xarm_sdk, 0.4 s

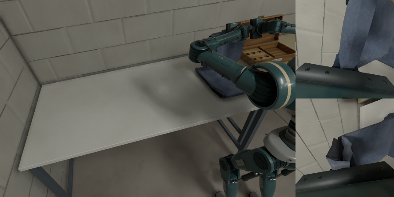R 610 -85 1179, 92 13 -37, -37 -5 -93, 13. L 612 45 1174, 91 -14 -38, -38 4 -92, 15. Base. Camera -363 750 1673, 73 -13 -67, -24 -97 -7
right.set_servo_cartesian([609.6, -84.8, 1179.0, -111.7, -0.1, -81.8])
right.set_gripper_position(100)
left.set_servo_cartesian([612.3, 45.4, 1173.9, -112.6, -1.2, -98.2])
left.set_gripper_position(118)
base.move(0.0, 0.0, 0.0)

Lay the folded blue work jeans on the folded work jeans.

right.set_servo_cartesian([606.7, -84.9, 1181.5, -111.5, -0.1, -81.7])
right.set_gripper_position(53)
left.set_servo_cartesian([609.9, 45.4, 1176.5, -112.2, -1.0, -98.1])
left.set_gripper_position(63)
base.move(-2.0, 0.0, 0.0)
